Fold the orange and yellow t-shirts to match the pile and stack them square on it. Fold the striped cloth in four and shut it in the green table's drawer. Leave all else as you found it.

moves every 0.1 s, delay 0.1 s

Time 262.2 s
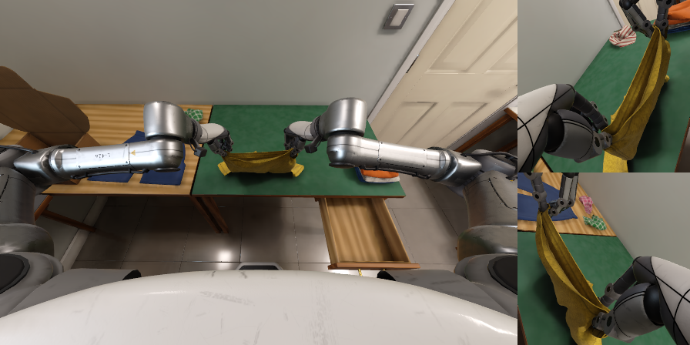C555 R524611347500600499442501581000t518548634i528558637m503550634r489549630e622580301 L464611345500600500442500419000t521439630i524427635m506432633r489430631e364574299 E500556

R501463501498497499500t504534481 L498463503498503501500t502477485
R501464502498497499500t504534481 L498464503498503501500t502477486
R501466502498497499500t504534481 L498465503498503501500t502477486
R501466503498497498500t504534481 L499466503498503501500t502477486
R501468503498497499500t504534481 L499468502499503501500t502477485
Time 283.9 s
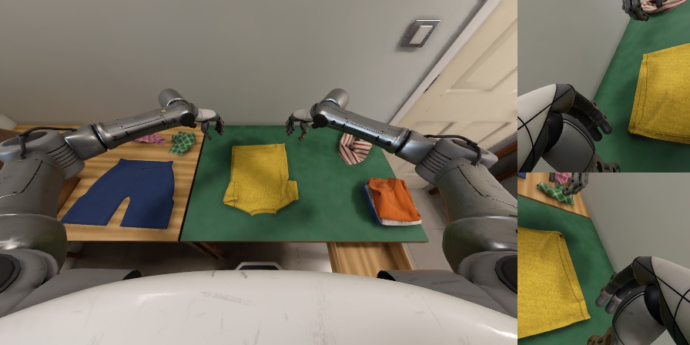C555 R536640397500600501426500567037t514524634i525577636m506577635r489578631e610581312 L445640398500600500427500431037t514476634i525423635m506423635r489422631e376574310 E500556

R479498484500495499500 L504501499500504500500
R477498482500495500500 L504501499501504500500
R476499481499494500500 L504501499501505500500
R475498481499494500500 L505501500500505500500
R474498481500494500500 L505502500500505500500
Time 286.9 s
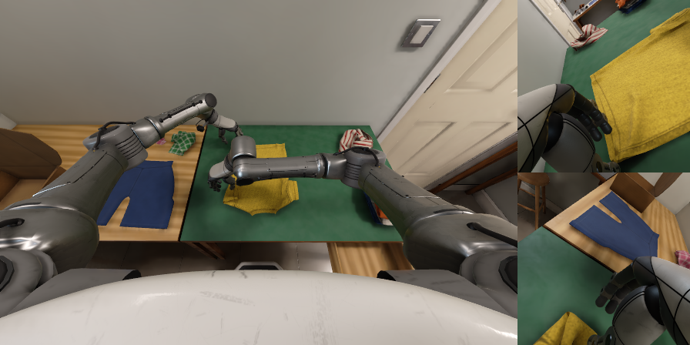C555 R461653335509600499401509506037t514524634i525577636m506577635r489578631e568598321 L461658403502600500401502487037t514476634i525423635m506423635r489422631e406583325 E500556

R497521496 L501513499
R498521498 L502513499500501500500
R499520498500499501500 L502514498500501500500
R500518498 L501512498
R501511498 L501506498501501501500
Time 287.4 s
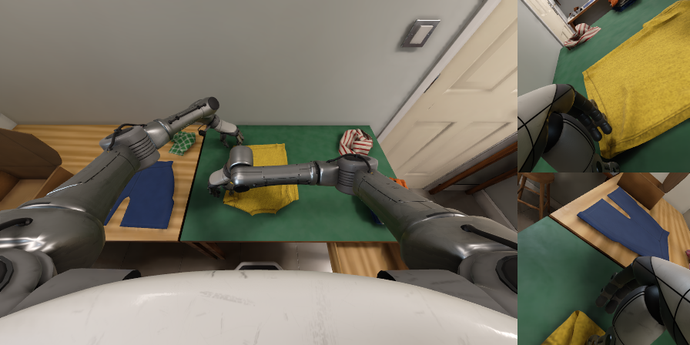C555 R459665334509600499400509504037t514524634i525577636m506577635r489578631e565604317 L462666404503600500400503491037t514476634i525423635m506423635r489422631e414586326 E500556

R501503499
R501499500501500500500
L500498498
hold
R500499499
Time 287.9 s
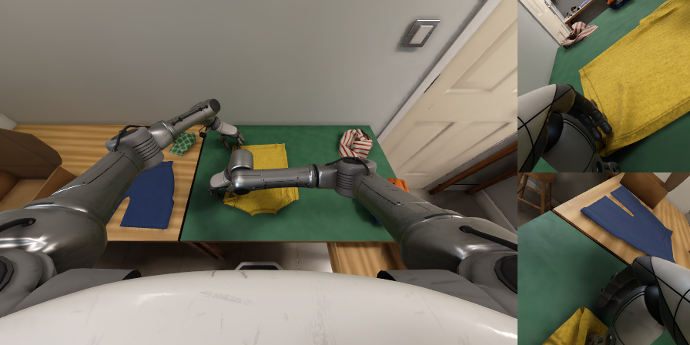C555 R459667334509600499400509504037t514524634i525577636m506577635r489578631e565605317 L461668404502600500400502492037t514476634i525423635m506423635r489422631e414586326 E500556

hold
L502497498
L502497497
hold
hold
R501499499 L501498498
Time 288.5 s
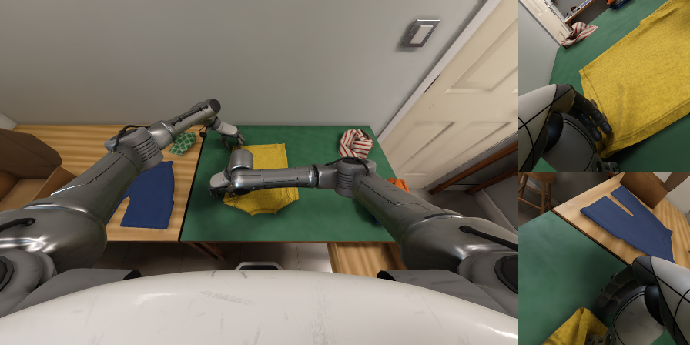C555 R458667334509600499400509504037t514524634i525577636m506577635r489578631e564605317 L462667403502600500400502492037t514476634i525423635m506423635r489422631e414586326 E500556

hold
L501499498
R501501499 L501500498
R501502499 L501501498
R501503499 L501502498
R501503499 L501502498
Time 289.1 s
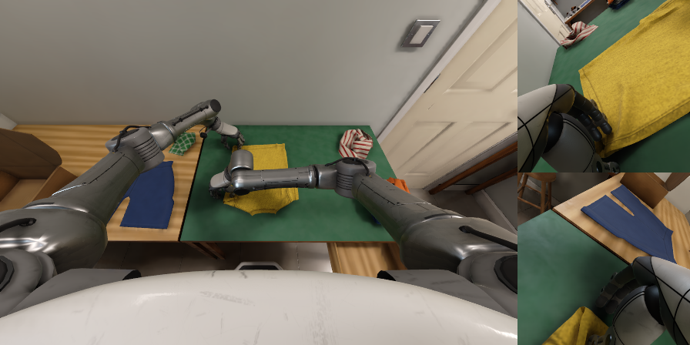C555 R459668334509600499400509504037t514524634i525577636m506577635r489578631e564605317 L462668403502600500400502492037t514476634i525423635m506423635r489422631e414586326 E500556

R501503499 L501501498
R501503498 L500501498
L500502498
Rt500501500 L500502498
R501502499 Li499500501m501500501
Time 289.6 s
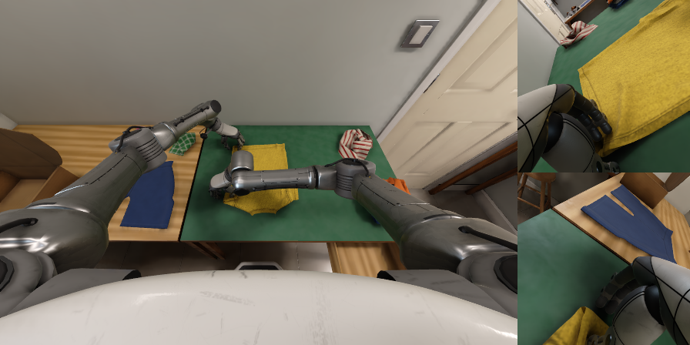C555 R458669334508600500400508504036t514524634i525576635m506577635r489578631e564605317 L462669404502600501400502492037t514476634i525423635m506423635r489422631e416587326 E500556

hold
Ri501501500
Ri501502500 L500503498
Rm501500500
Rt500500501
R502502499t500502500i500499500m500498500r500498500 Lt500497500i500504500m500503500r500502500
R503502499t501505500i500497500m500495500r500496500 L501502498t501495500i500506500m500505500r500505500
R504502499t501506500 L502502498i500507500m499505500
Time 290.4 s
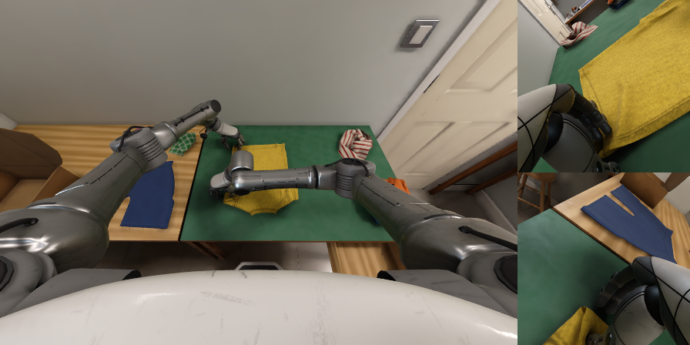C555 R458669335508600500400508504035t514525634i525576635m507576635r489577631e564605317 L462669404502600501400502492035t514476634i525424636m507424635r489423631e416587327 E500556

R504501499i500496500m500495500r500496500 L502502498t501496500i500507499m499505500r500505500
R504501498t501504500i500496500m500495500r500496500 L502502497t501496500i500507499m500505500r500505500
R503501498t501505500m500495500r500496500 L502502497i500506500m500505500r500505500
R503501498i500496500m500495500r500496500 L502501497t501496500i500505500m500505500r500505500
R503501499t501505500m500495500r500496500 L503501498t501496500i500505500m500505500r500505500
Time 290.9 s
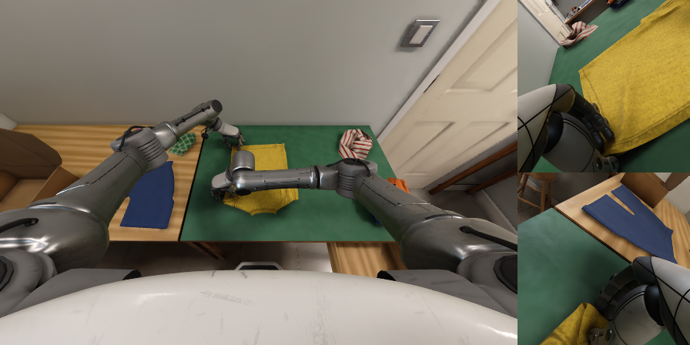C555 R460669334508600500400508504022t515532634i525572635m507568635r489570631e565605317 L463669404502600500400502492020t515469634i525433635m506433635r489431631e417587326 E500556

R504501499t501505500i500496500m500495500r500496500 Lt501496500i500506500m500505500r500505500
Rt501505500i500496500m500495500r500496500 L502501498t501496500i500505500m500505500r500505500
R503502498t501505500i500496500m500495500r500496500 L502501497t501496500i500506500m500505500r500505500
R503502498t501505500i500496500m500495500r500496500 L502502497t501496500i500506499m500505500r500505500
Rt501506500i500496501m500495500r500496500 L501502498t501496500i500506499m500505500r500505500
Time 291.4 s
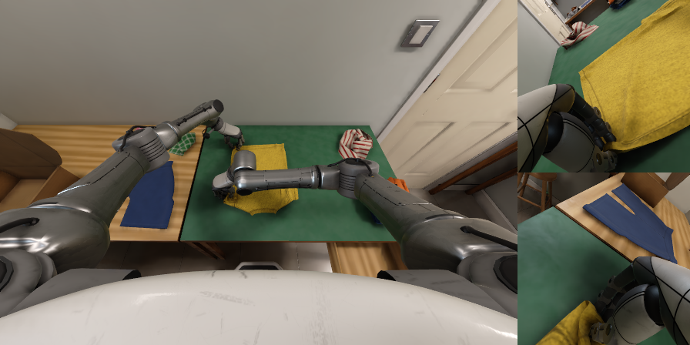C555 R461669334509600500400509504009t516538635i525566635m507560635r489564631e566605317 L465669404502600500400502492006t516463634i525441636m506441635r489439631e418587327 E500556

R502502498t501506500i500496501m500494500r500496500 Lt501496500i500505499m500505500r500505500
R501502498t501507499i499494500m500493499r500496500 Lt501495500m500505500r500505500
Rt500502499i499492499r500496500 L499502497t501494500i499504499m500504500r500504500
Ri500492499m499497498r500496500 Lm500501500
R501502498i500493499r500496500 Lt502485495i498507498m500504498
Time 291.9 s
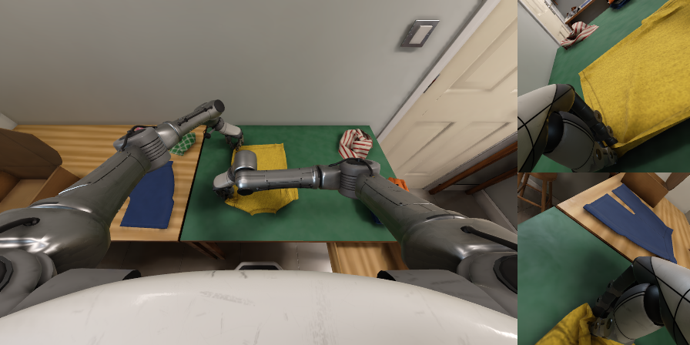C555 R461668334509600500400509504001t517540636i525559636m508556637r489558631e567605317 L465669404502600501400502492000t517461635i526446635m507446636r489447631e418587327 E500556

Rt501507498i499496498m499496498r500495500 Lt504471488i496515494m499509496
Rt503522492i497490495m499492496 L499502497t506459479i494522489m499513493
Rt504535484i496484491m499488494 Lt505460479m499513493
Rt506542479i495481489m499486493 Lt505461480
Rt505540479i497479488 Lt505462480i493522489
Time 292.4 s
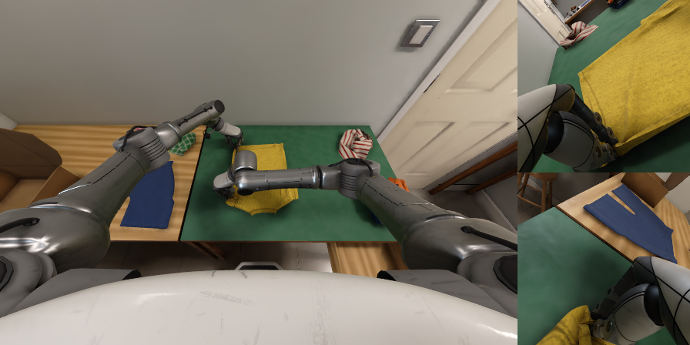C555 R462668334509600500400509504000t517541635i523555636m506554636r489552631e567605317 L465669404502600501400502492000t517456635i526446636m503449634r489449631e418587327 E500556

Rt505538480 Lt505463480
Rt505537480i495479489 Lt505463480
Rt505537481 Lt505463480
R501500499t505537481 L500501498t505463480
R503498499500500501500t505537481i494479490 L501499498500500501500t505463480
R505496499500500502500t505537481 L503498498500499502500t505463480
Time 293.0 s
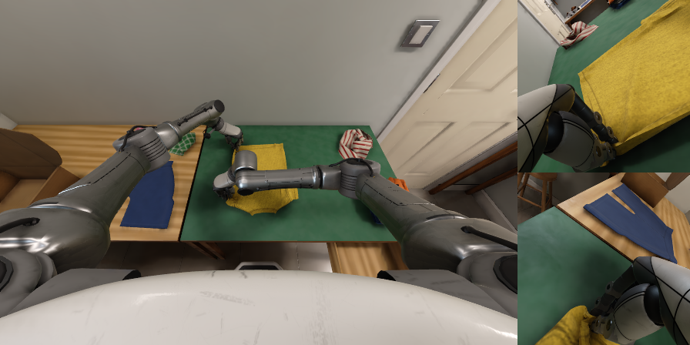C555 R462668334509600500400509504000t517544634i526556635m506554636r489551631e567605317 L465669404502600500400502492000t517456634i526445636m503449635r489449631e418587327 E500556

R507494499500500503500t505537481 L504496498500499503500t505463480
R508492499500500503500t505537480 L504495497500500503500t505463480
R509491498500500504500t505537480 L505493497500500503500t505463480
R510491499500500504500t505537480 L505493498499499504500t505463480
R510491499500500504500t505537480 L506492498499499504500t505463480
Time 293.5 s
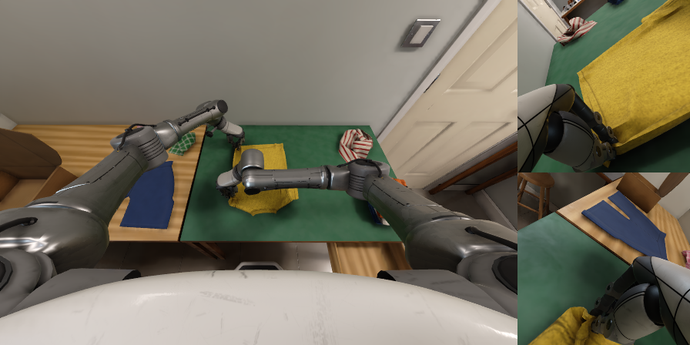C555 R465665334503600500400503504000t517544634i526556636m506554636r489551631e573605315 L467667404497600500400497491000t518456634i526445636m504449635r489449631e417586327 E500556

R511490500500500504500t505537480 L507493498500499504500t505463480
R511490499500500505500t505537480 L507493499500499504500t505463480
R512490500500500506500t505537480 L507493499500500504500t505463480
R512491499500500506500t505537480 L508493498500500505500t505463480
R513491500500500506500t505537480 L508493498500499505500t505463480
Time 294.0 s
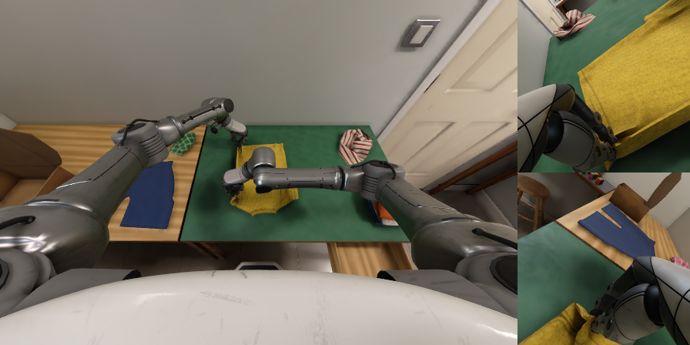C555 R471660334493600500400493504000t517544634i526556636m506554636r489551631e584604313 L470664404489599499401489490000t518455634i526445636m504449635r489449631e419583328 E500556

R515491500500500506500t505537480 L509493499500499506500t505463480
R516493500500500507500t505537480 L509494499499499506500t505464480
R516496499500500507500t505537480 L510495499499499506500t505464480
R516498499500500507500t505537480 L510497499499499506500t505464481
R516500499500500507500t505537480 L510499499499499507500t505464481
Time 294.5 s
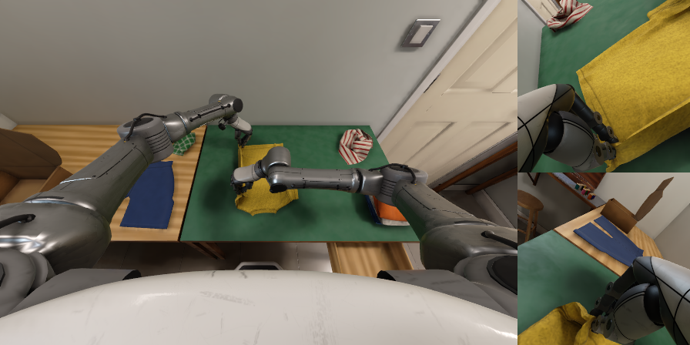C555 R477657335483599500402483504000t517544634i526556636m506554636r489551631e592603309 L474662404480598497403479488000t518455634i527445636m504449635r489449631e423581330 E500556

R516502500501500508500t505537480 L509500499500499507500t505465481
R516503500500500507500t505537480 L510500498500499506500t505465481
R515504500500500507500t505537480 L508501499500499505500t505465481
R513505499500500506500t505537480 L507502499499499505500t504465481
R512507499500500506500t505537480 L507502499499499505500t504465481
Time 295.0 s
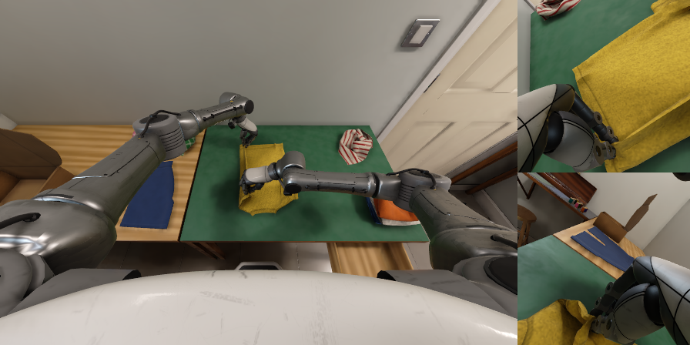C555 R485659335469595501405469504000t517544634i526556636m506554636r489551631e604601303 L478663405469595495406468487000t518454634i527444636m503449635r489449631e434579332 E500556

R511507499500500505500t505537480 L506501498500500505500t504465481
R510506500500500504500t505537480 L506502498500500504500t504465481
R508506499500500504500t505537480 L505502498500499504500t504465481
R507505499500500504500t505537480 L504502498500499504500t504465481
R507505499501500503500t505537480 L503501497t504465481
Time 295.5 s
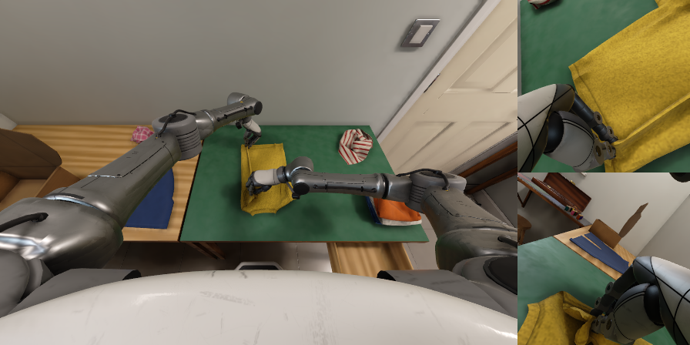C555 R490662335462593501407462504000t517544634i526556636m506554636r489551631e608599302 L481664405462592494409462486000t518454634i527444636m503449635r489449631e443579332 E500556

R505503499501500502500t505537480 L503501497500500502500t504465481
R502502498t505537480 Lt504465481
Rt505537480 L500498496t504465481
R499499499t505537480 Lt504465481
Rt505537480 Lt504465481
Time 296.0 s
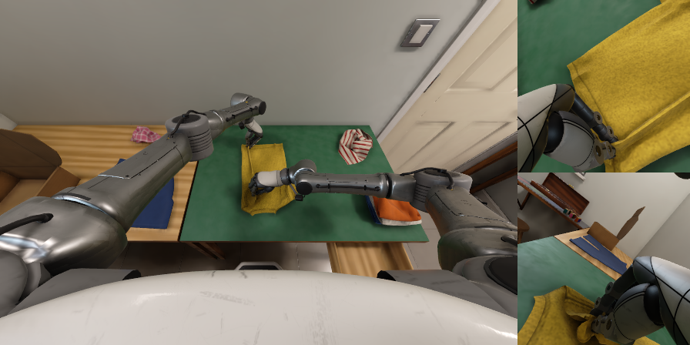C555 R491663335460591502409460504000t517544634i526556636m506554636r489551631e609597301 L482665405460591493410459486000t518454634i527444636m503449635r489449631e451579331 E500556

Rt505537480 Lt504465481
Rt505537480 Lt504465481
Rt505537480 Lt504465481
R498499498t505537480 Lt504465481
Rt505537480 Lt504465481
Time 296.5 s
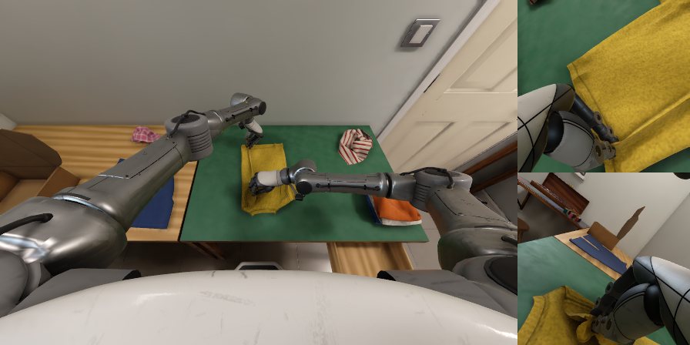C555 R491663336460592502409460504000t517544634i526556636m506554636r489551631e609597302 L482665405460591493410459486000t518454634i527444636m503449635r489449631e451579331 E500556

Rt505537480 Lt504465481
Rt505537480 L498498496t504465481
Rt505537480 Lt504465481
Rt505537480 Lt504466481
Rt505537480 Lt504466481
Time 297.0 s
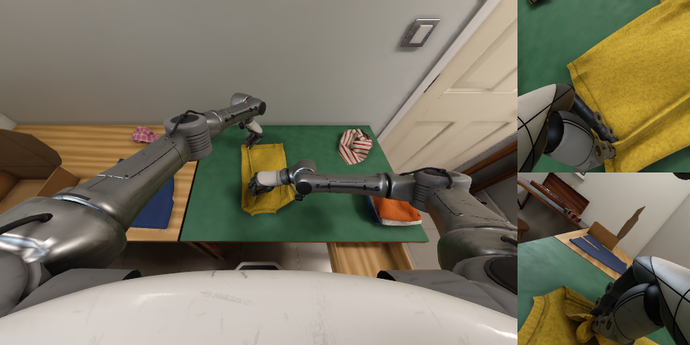C555 R491663335460592501409460503000t517544634i526556636m506554636r489551631e609597302 L482665405460591493410459486000t518454634i527444636m503449635r489449631e450579331 E500556

Rt505537480 Lt504466481
Rt505537480 Lt504466481
Rt505537480 Lt504466481
Rt505537480 Lt504466481
Rt505537480 Lt504466481
Rt505537480 Lt504466481
Rt505537480 Lt504466481
Rt505537480 Lt504466481
Rt505537480 Lt504466481
Rt505537480 Lt504466481
Rt505537480 Lt504466481
Rt505537480 Lt504466481
Rt505537480 Lt504466481
Rt505537480 Lt504466481
Rt505537480 Lt504466481
Rt505537480 Lt504466481
Rt505537480 Lt504466481
Rt505537480 Lt504466481
Rt505537480 Lt504466481
R500498498t505537480 Lt504466481
R502498498t505537480 L500497496500500499500t504466481
R505498499t505537480 L502497496501499498500t504466481
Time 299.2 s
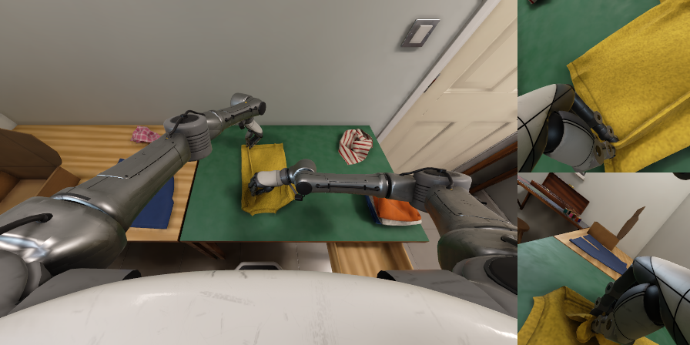C555 R492663335460592502409460504000t517544634i526556636m506554636r489551631e610597301 L482665405460591493410459486000t518453634i527443637m503449635r489449631e450579331 E500556

R507498499500500501500t505537480 L504497495501499498500t504466481
R507498499t505537480 L503497495501498497500t504466481
R508499498t505537480 L504497496t504466481
R507499498t505537480 L503497497501499497500t504466481
R507498499t505537480 L504497497501499497500t504466481
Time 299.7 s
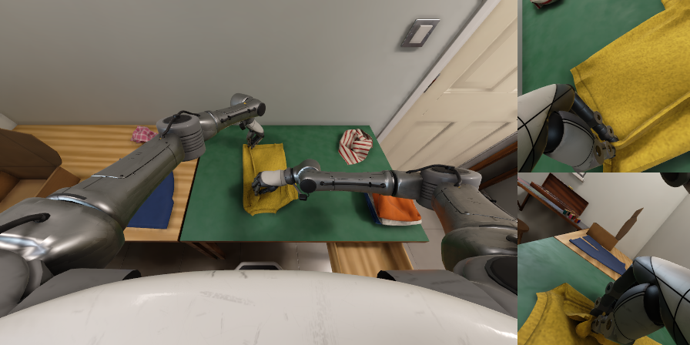C555 R495663336459591502409459504000t517544634i526556636m506554636r489551631e612594302 L484665405463593493409463484000t518453634i527443637m503449635r489449631e446579331 E500556

R505498499t505537480 Lt504466481
Rt505537480 L500498497t504466481
R499499498t505537480 L499498497500500499500t504466481
Rt505537480 Lt504466481
Rt505537480 Lt504466481
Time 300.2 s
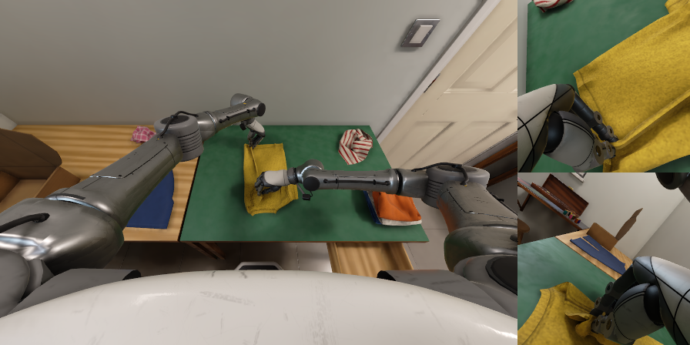C555 R498663336459591501409459504000t517544634i526556636m506554636r489551631e613592302 L486665405466594494408465483000t518454634i527443637m503449635r489449631e444580331 E500556

Rt505537480 Lt504466481
Rt505537480 Lt504466481
Rt505537480 L498499497t504466481
Rt505537480 L497499496t504466481
Rt505537480 Lt504466481
Rt505537480 Lt504466481
Rt505537480 Lt504466481
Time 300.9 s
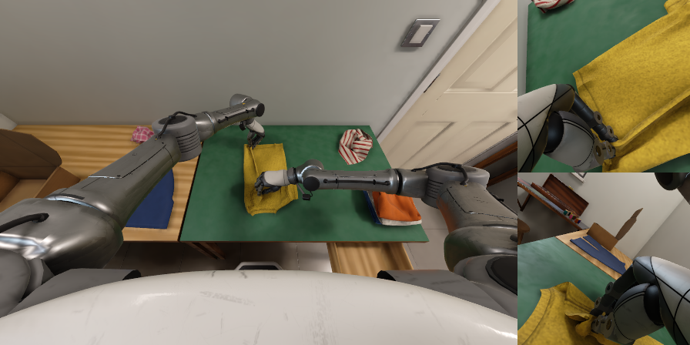C555 R498663336459591501409459504000t517544634i526556636m506554636r489551631e613592302 L486665404466594494408466483000t518454634i527444636m503449635r489449631e442580331 E500556

Rt505537480 Lt504466481
Rt505537480 Lt504466481
Rt505537480 Lt504466481
Rt505537480 Lt504466481
Rt504534483i495481491m499489494r500502500 Lt504469484i493522490m502509495r500498501
Rt501515492i498496496m500501497r500510501 Lt501487493i496507496m503495500r499489501
Rt498491499i500515500m501515499r500522502 Lt497512500i499488500m501485501r500479501
Rt497480500i500519500m502520500r500522500 Lt496523501i499482500m501476502r500475501
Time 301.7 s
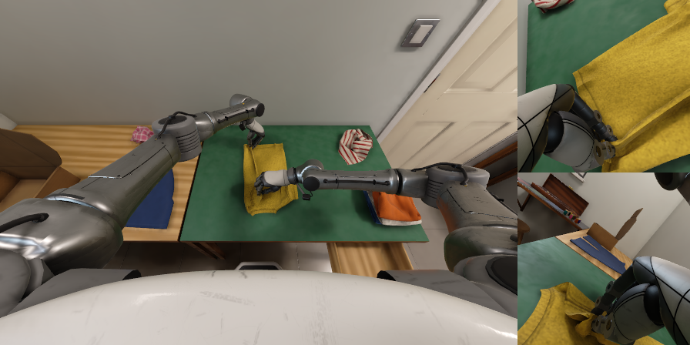C555 R498663336459591501409459504000t518545632i525561635m506559635r489563632e613592302 L485665404466594494408466483000t518454632i526440636m506442635r488438632e442580331 E500556

Rt496476502i499519500m501516500 Lt496525502i499480500m501480500r500486499
Rt498487501i499509500m500510500r500506499 Lt498513501i499489499r500494499
Ri500502500 Li500497499m500497499
Rt500501500 Lt500499500i500501499
hold
hold
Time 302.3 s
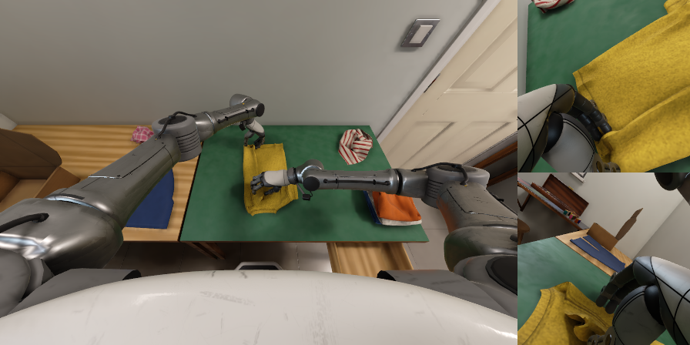C555 R498663336459591501409459504037t514524634i525577636m506577635r489577632e613592302 L485665404466594494408466483037t514476634i525423635m506422635r489423632e442580331 E500556

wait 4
R500499498500500499500e498495505 L501498498501499499500
R504498499500500496500 L505497499501498497500
R509497499500500493500 L510497499501498494500
R512498499500500492500 L513497498502497492500
R513497500500500491500 L514496496502497492500e493502500
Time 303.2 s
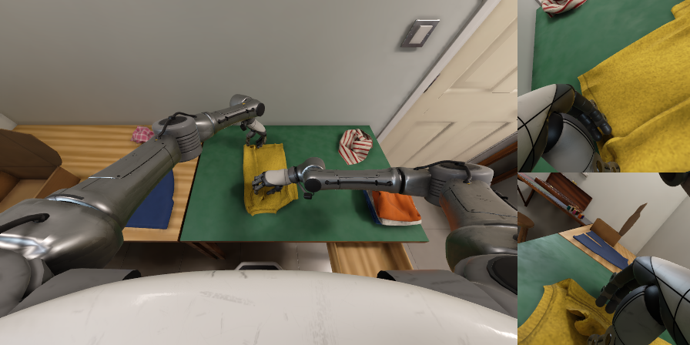C555 R501662336465594501406465504037t514525634i525577636m506577635r489577632e614590302 L489665405472596494406471480037t514476634i525423635m506423635r489423632e443580331 E500556

R514496500499500489500 L516495495502497491500e491502499
R516495501499500488500 L516493494502497491500e489503498
R517493503500500489500 L510492493502497491500e483505498
R517491505500501491500 L504489492502497493500
R516488506500502493500 L499486490502498494500
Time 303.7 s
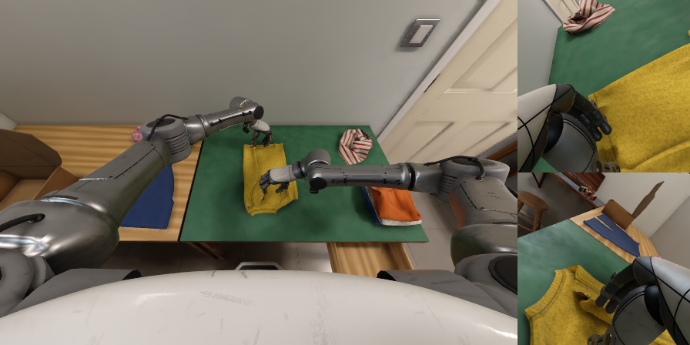C555 R510660337482598501402482504037t514525634i525577636m506577635r489577632e617586302 L496662403486599496405485474037t514475634i525423635m506423635r489423632e434582331 E500556

R516485508500502495500 L497483490501498495500
R516483510500502495500 L496481489501498495500
R516483512499502495500 L497481488501498496500
R516484513499502495500 L497482488501498496500
R517486515500502495500 L496484489501498496500
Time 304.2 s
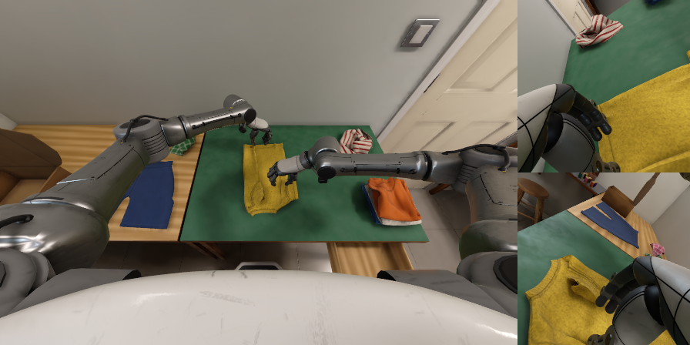C555 R519653343491600500401491508037t514525634i525577636m506577635r489577632e621577303 L496654398494600499405493470037t514475634i525423635m506423635r489423632e420581329 E500556

R518490515500502496500 L496487489
R517492515500502498500 L496489489500499498500
R518493516500502499500 L496490489
R518493517500502499500 L494491490500499499500
R517493517500502499500 L493491490
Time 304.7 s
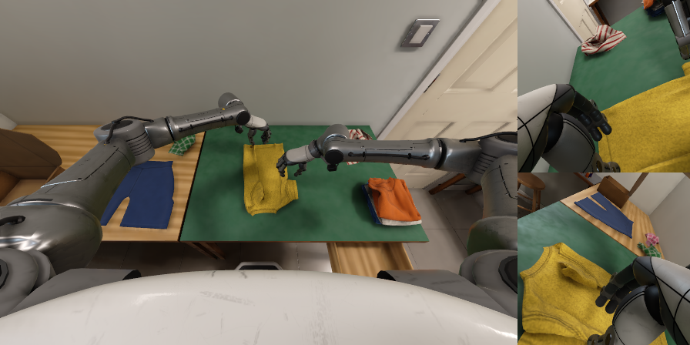C555 R528649351496600500401496511037t514525634i525577636m506577635r489577632e623569304 L495648393497600500405497468037t514475634i525423635m506423635r489423632e410580327 E500556

R516493517500502499500 L492492490500499499500e488495498
R516494518500503498500 L491492490
R516495518e498491505 L491493490
R516495518500502499500 L491494491500499500500
R515496518500502499500 L491495491
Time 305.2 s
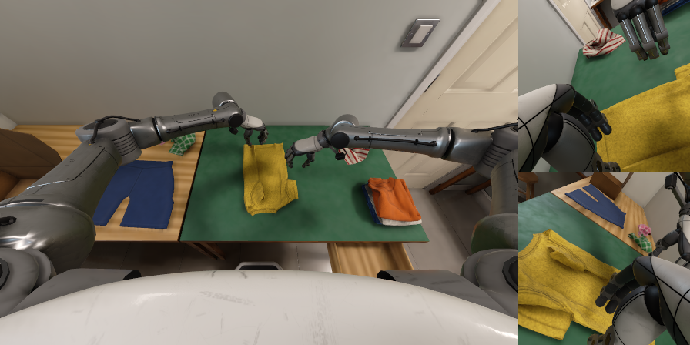C555 R537646361497600500401497515037t514525634i525577636m506577635r489577632e624564305 L491644389498600500406498467037t514475634i525423635m506423635r489423632e403578326 E500556

R514496518499502499500 L490495491500499499500
R513496518500502499500 L490496492
R512497517500502499500 L490497493
R512498515500502498500 L491497493500499499500
R511498515 L491497493
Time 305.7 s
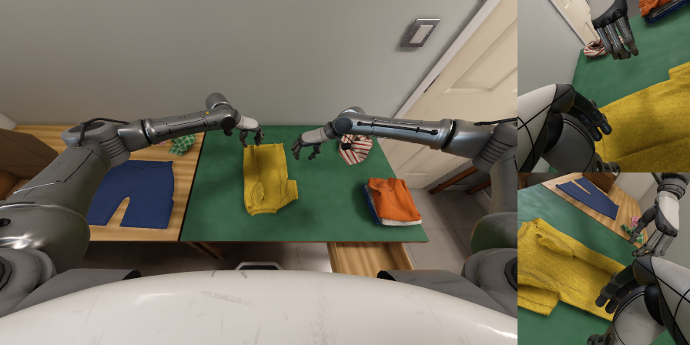C555 R545645370499600500402499519037t514525634i525577636m506577635r489577632e624563306 L486642385499600500406499465037t514475634i525423635m506423635r489423632e396578323 E500556

R509498514500502499500 L491498494
R508498513 L492499494
R506499509 L494499495
R503499504
hold
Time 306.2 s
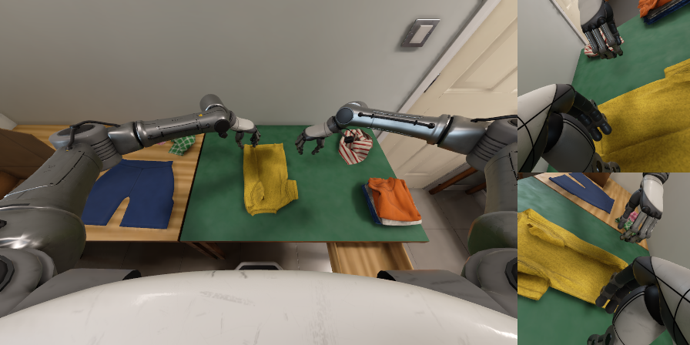C555 R549645377500600499402500520037t514525634i525577636m506577635r489577632e622563307 L483642383500600500407500464037t514475634i525423635m506423635r489423632e392578320 E500556

hold
hold
hold
L500500500
L500500501
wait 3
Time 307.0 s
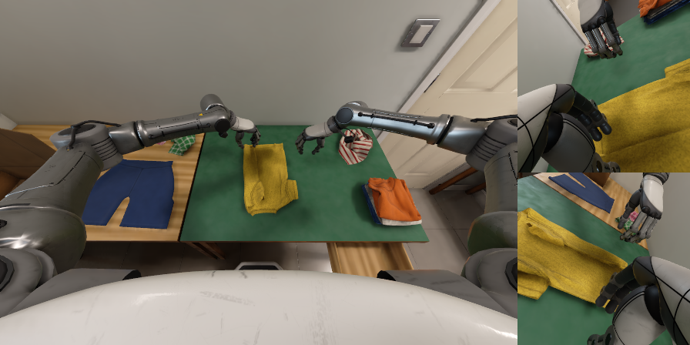C555 R549645377500600499402500521037t514525634i525577636m506577635r489577632e622563307 L483642384500600500407500465037t514475634i525423635m506423635r489423632e392578321 E500556

R498499506 L501498491t499503499i500497500m500497500r500497500
R497500512 L503498483500501500500t499507499i500493500m500494500r500493500
R495500517 L504498478t499508500i500492500m500492500r500492500
R495501519501499499500 L505498477500502501500m500495500
R494501521e480505516 L507498474499502501500
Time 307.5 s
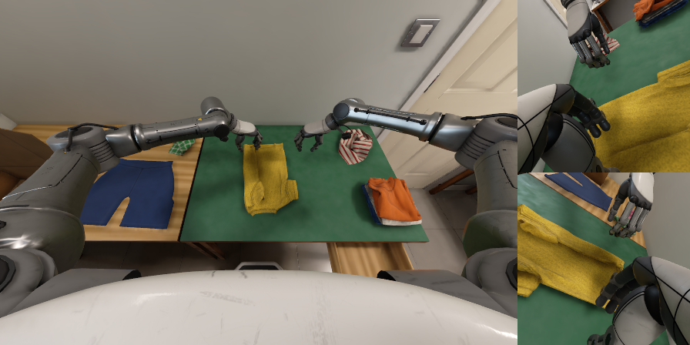C555 R548645382500600499402500520037t514525634i525577636m506577635r489577632e619564310 L484642378500600500406500465051t513483634i525416635m506415635r489415632e390579319 E500556

R494501521500499500500e477505518 L508498473499502501500
R493501522500499500500 L510498472500502500500
R493502522 L512498472500503500500
R492502521501499500500 L513499472499503501500
R491502520 L515499473499503501500
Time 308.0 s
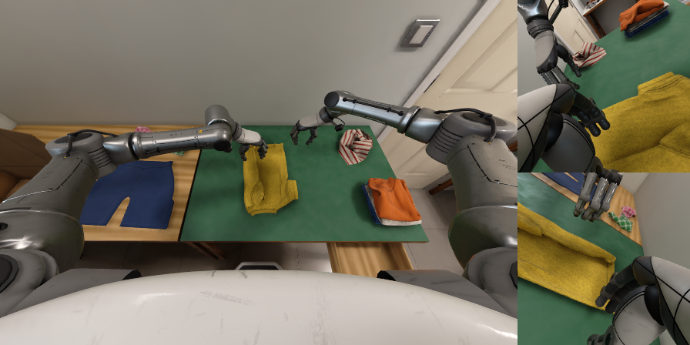C555 R545647395500600499402500518037t514525634i525577636m506577635r489577632e606568319 L490641363498600500405498470053t513484634i525414635m506415635r489414632e389582317 E500556

R490503517501498499500 L517499475499503501500
R489503515 L518499478500503501500
R488504511501499500500 L521499480500503501500
R487504509501499500500 L524501481499503501500
R485504507 L529503482499503501500
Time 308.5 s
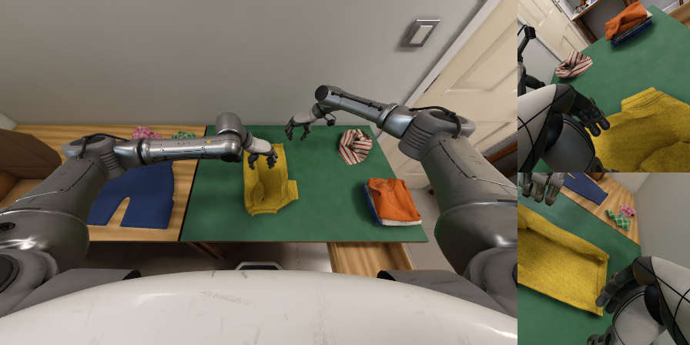C555 R540649402500600500401500516037t514525634i525577636m506577635r489577632e597571324 L499641353496600499403496474053t513484634i525414635m506415635r489414632e393585318 E500556

R483505507 L533506482500503501500
R483506507501499500500 L535508483500503500500
R483506506 L536510484500503500500
R483506505 L535511486500502501500
R483507504500499501500 L534512486500502501500
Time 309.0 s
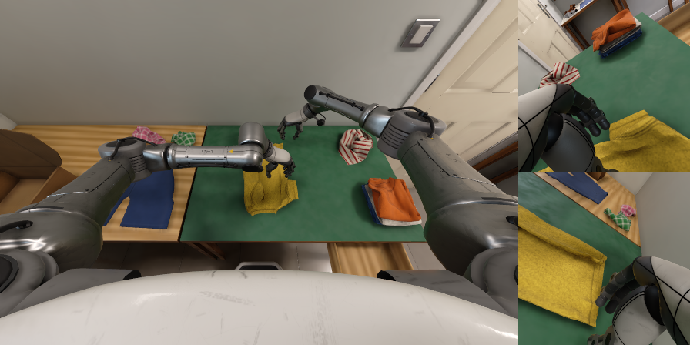C555 R532652407500600500401500514037t514525634i525577636m506577635r489577632e587574327 L516645345495600499402495479053t513484634i525414635m506414635r489414632e407591321 E500556

R485508503 L530513488500502500500
R487509501 L525515490501503500500
R490508501 L519514493501503500500
R493509500501499500500 L515514495
R494510499 L510516496500501500500
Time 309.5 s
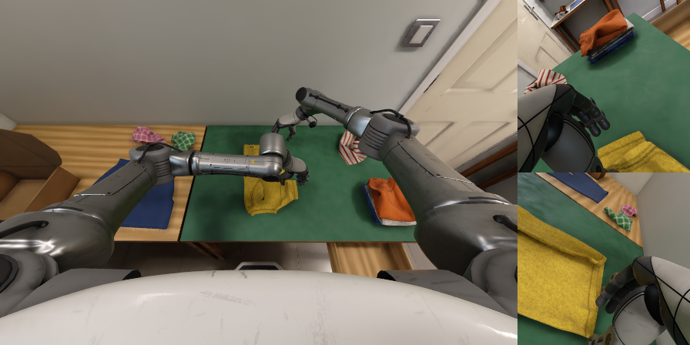C555 R525657409498600500401498513037t514525634i525577636m506577635r489577632e576577330 L530653341493600499402493484053t513484634i525414635m506414635r489414632e421596322 E500556

R496513498 L506519498500501500500
R496514498 L505520498e508506498
R497514498e472504503 L503521499e507506497
R498513499 L502520499501501500500e506507496
R498511498 L501517499
